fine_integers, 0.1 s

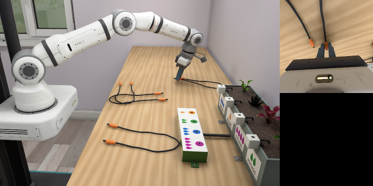R 655 364 28, -26 9 -96, -37 -93 1, 12. Base. Camera 544 -823 464, -7 91 -41, 100 8 0
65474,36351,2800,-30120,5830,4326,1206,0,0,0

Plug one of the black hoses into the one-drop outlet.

63792,35088,4893,-30529,6376,2938,0,-4,0,1
